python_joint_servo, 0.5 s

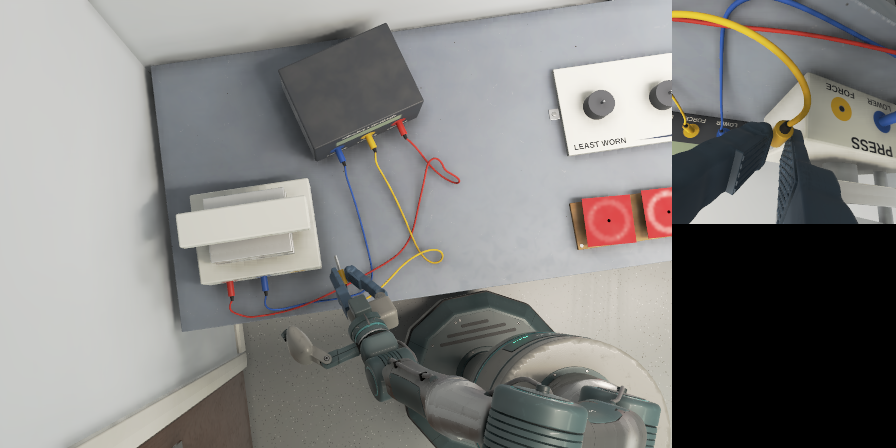R joints -64 29 135 60 -42 -8, 378 387 1010, 74 21 -64, -16 98 13, 11. Torso joints 258. Base. Camera 335 393 2311, 11 -2 -99, -21 -98 -1
arm.servo_j([-1.117, 0.508, 2.364, 1.052, -0.725, -0.131])
arm.gripper.move(0.011)
torso.move(0.258)
base.move(0.000, 0.000, 0.000)

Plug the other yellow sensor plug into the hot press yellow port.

arm.servo_j([-1.321, 0.617, 2.066, 1.628, -0.806, -0.433])
arm.gripper.move(0.000)
